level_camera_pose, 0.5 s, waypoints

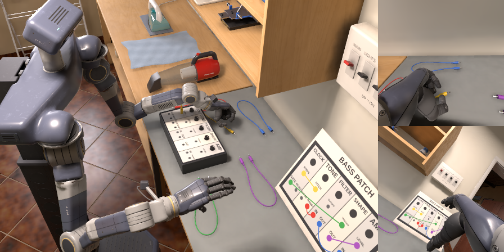R 46 921 715, 68 67 31, 61 -74 27, 96, tips 15 -12 123, 21 106 124, 4 106 125, -13 107 122, -28 104 102. L 134 1151 1273, 35 87 -35, -72 0 -69, 9, tips 17 -30 106, 18 -64 108, 6 -43 74, -10 -40 66, -21 -39 60. Base. Camera 2053, -2 67 74, 100 3 0
R511730429568567531561426527096t500500500i500500500m500500500r500500500l500500500 L534788568535587465428500431009t500500500i500500500m500500500r500500500l500500500 B500500500

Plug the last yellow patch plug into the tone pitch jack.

L534792569535587465429500430009
